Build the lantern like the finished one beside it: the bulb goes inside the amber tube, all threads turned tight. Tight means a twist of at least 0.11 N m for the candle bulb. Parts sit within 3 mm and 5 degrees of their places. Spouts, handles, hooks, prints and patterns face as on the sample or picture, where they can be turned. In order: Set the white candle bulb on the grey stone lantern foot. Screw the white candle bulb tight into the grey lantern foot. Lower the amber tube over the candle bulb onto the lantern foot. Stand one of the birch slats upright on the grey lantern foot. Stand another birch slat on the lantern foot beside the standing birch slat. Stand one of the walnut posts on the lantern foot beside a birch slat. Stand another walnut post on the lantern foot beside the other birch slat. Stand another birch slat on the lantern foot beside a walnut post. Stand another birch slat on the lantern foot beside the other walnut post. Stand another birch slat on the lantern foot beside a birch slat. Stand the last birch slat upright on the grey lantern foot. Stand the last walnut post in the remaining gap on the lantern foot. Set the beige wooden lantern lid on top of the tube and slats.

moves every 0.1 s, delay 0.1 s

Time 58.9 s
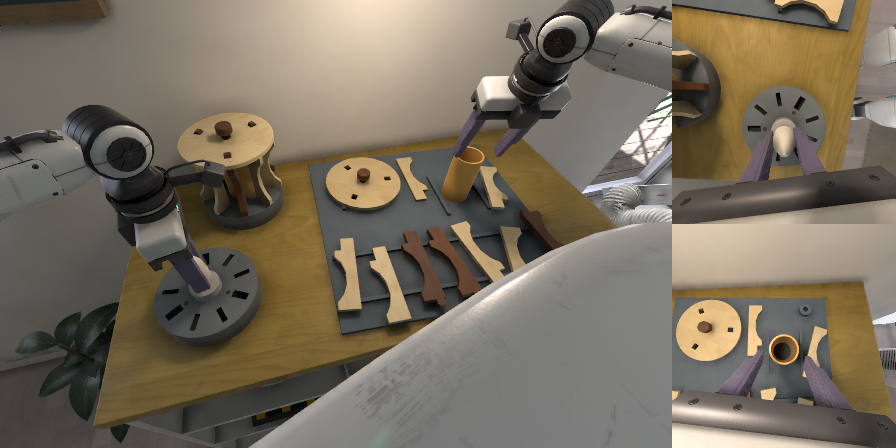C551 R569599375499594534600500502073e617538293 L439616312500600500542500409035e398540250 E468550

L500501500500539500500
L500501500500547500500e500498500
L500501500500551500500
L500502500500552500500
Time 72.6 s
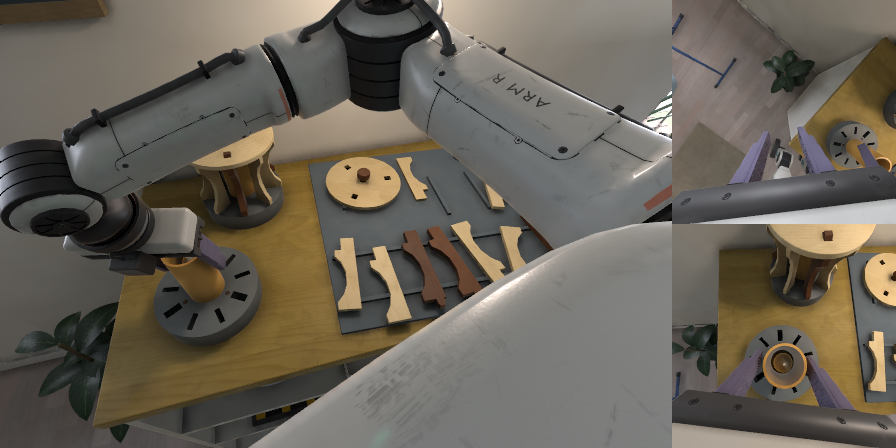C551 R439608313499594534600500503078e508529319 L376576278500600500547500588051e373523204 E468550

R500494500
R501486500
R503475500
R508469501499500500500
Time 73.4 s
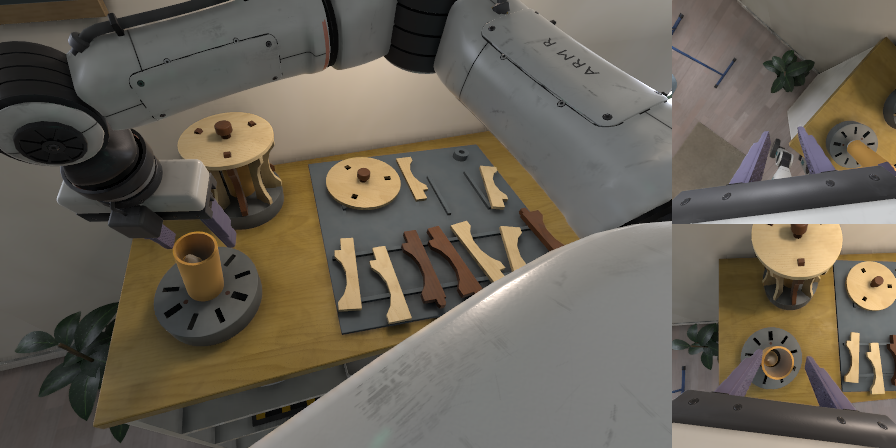C551 R451592314497596528600502504078e522521325 L376576278500600500547500588051e373523204 E468550

R557507506492500498460e553505517
R557509505491500498460e554508513
R556510505491500497500e556509509
R558513505492500496476e554511504
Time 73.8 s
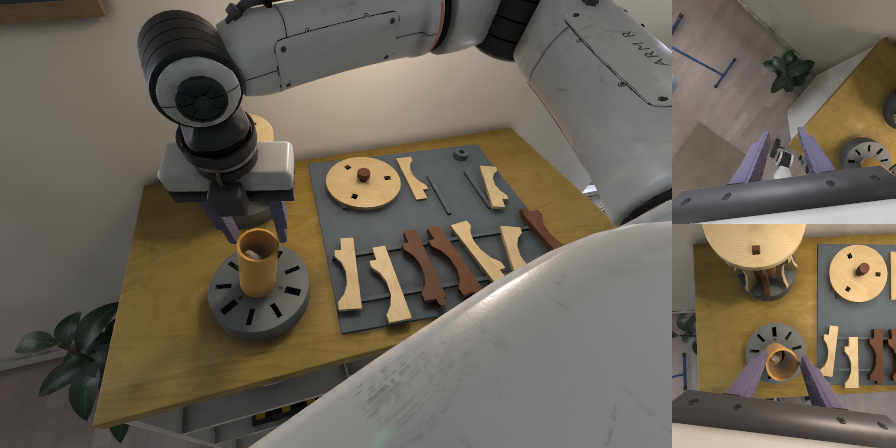C551 R474594317497599516600502505039e547524331 L376576278500600500547500588051e373523204 E468550

R556515505492499497500e557513500
R555521505492499497500e554514495
R553533504492500496500
R547546502492500495500
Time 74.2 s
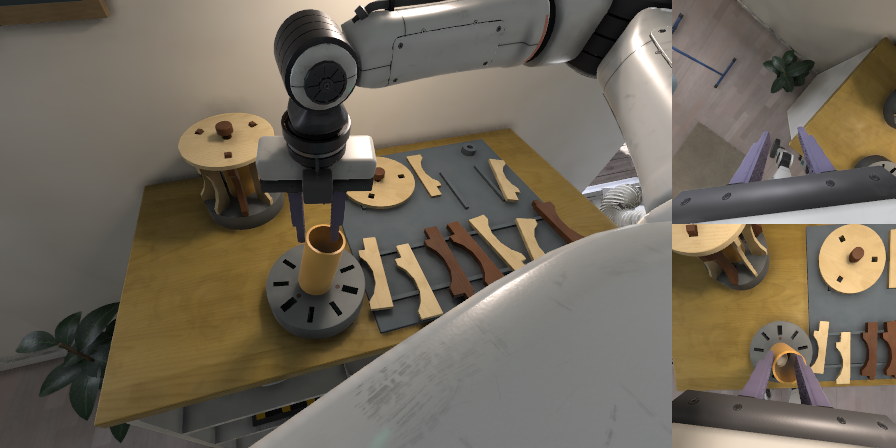C551 R495600319497600505600503506038e571529329 L376576278500600500547500588051e373523205 E468550

R535550504495500496500
R520544502498499497500
R510542500
R509550500
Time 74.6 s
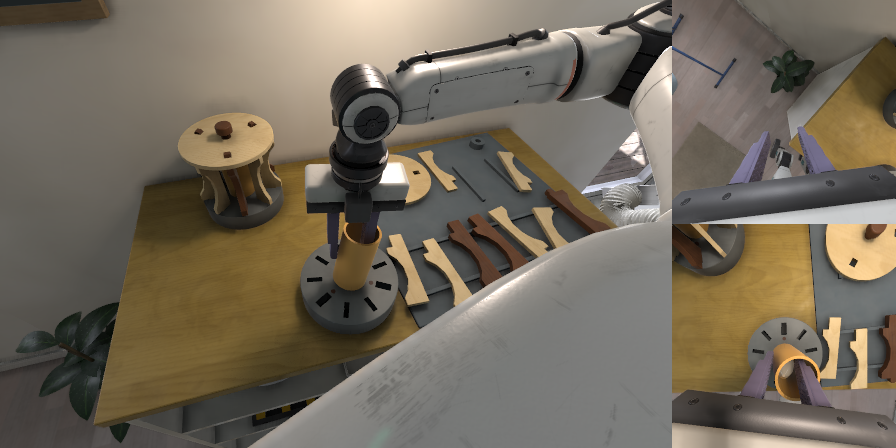C550 R502611321498600503600502507040e578535329 L376576278500600500547500588051e373523206 E468550

R500502504499500500500 L501501506
hold
R498497505
R500498500501500501497
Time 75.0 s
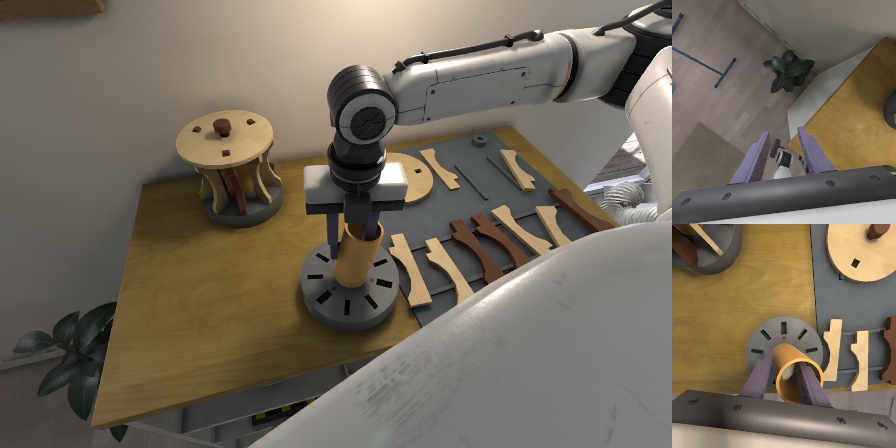C551 R502610320499600502600501507040e577534326 L376575278500600499547500588051e373522204 E468550

R500499499500500501497
R499499499
R496499499
R491499498
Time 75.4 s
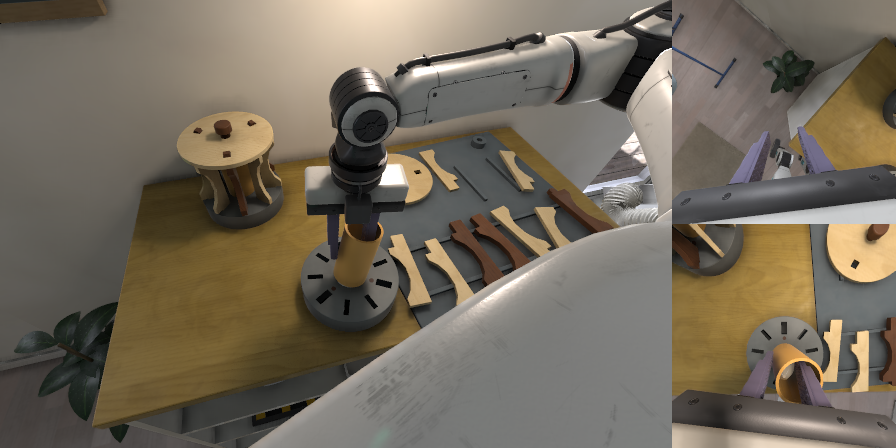C551 R502611320498600502600502507040e577535327 L376575278500600500547500588051e373523204 E468550

R482499497
R475499498e476495507
R470499498e473497508
R469499498e471499507
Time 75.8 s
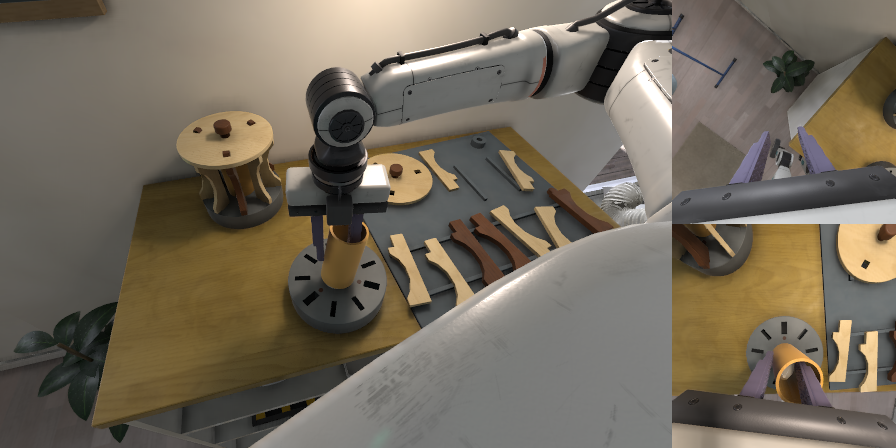C551 R494611319499600502600501507040e568534330 L376576278500600500547500588051e373523204 E468550

R468499497
R468499497
R468499497
R468499497
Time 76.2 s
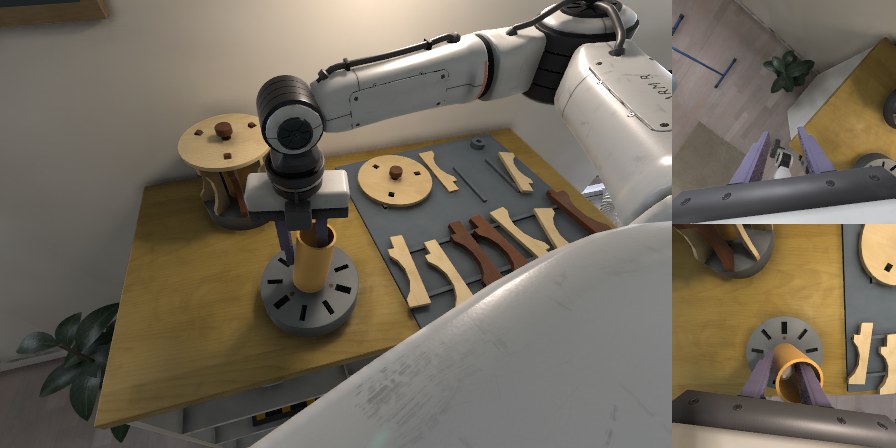C551 R481612318499600502600501507040e555535331 L376577278500600500547500588051e373523204 E468550

R469499497
R469499497
R469499497
R469499497e470498496
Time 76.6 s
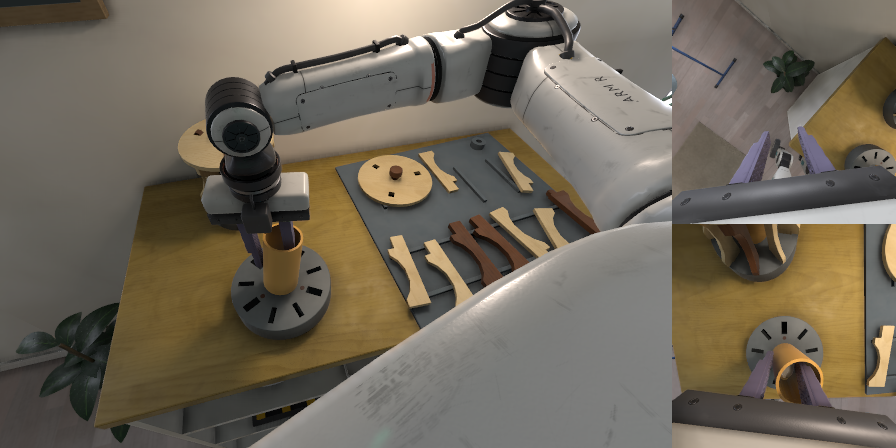C551 R468612317499600502600501507040e542536331 L376576278500600500547500588051e373523204 E468550

R469499497
R469499497
R469498497
R469498497
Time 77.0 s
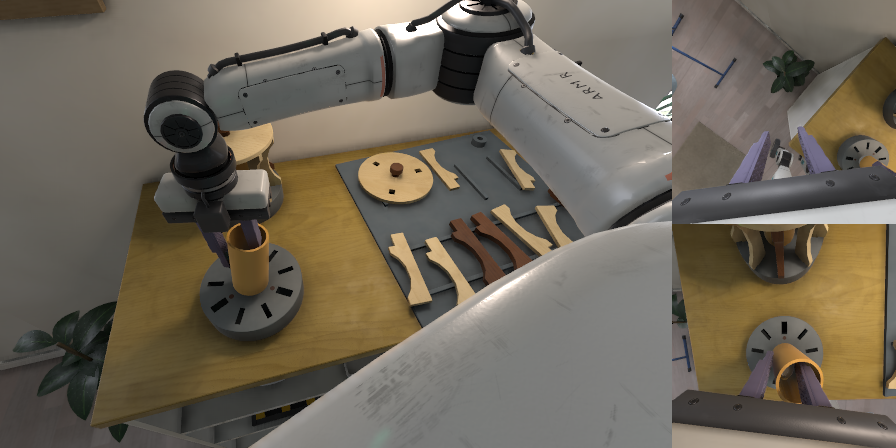C551 R455610316499600501600501507040e529534329 L376574278500600500547500588051e373522205 E468550

R469498497
R470498497
R474498498
R479498498
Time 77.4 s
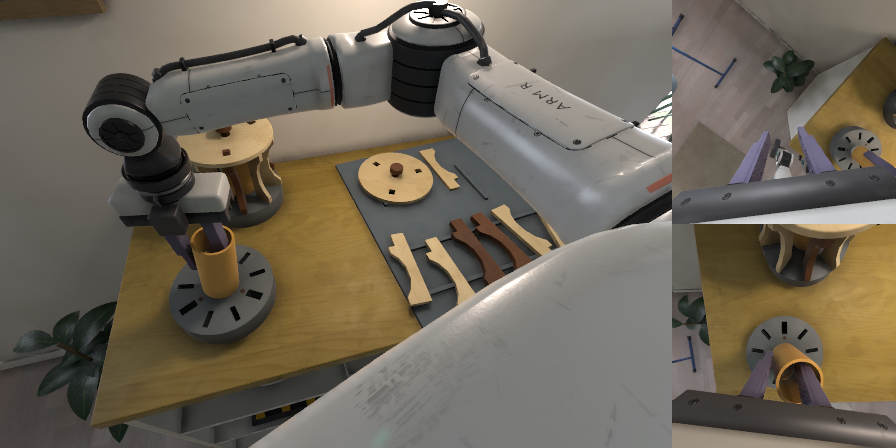C551 R443610315498600502600501507040e518535325 L376575278500600500547500588051e373522205 E468550

R486498499
R492498499
hold
hold
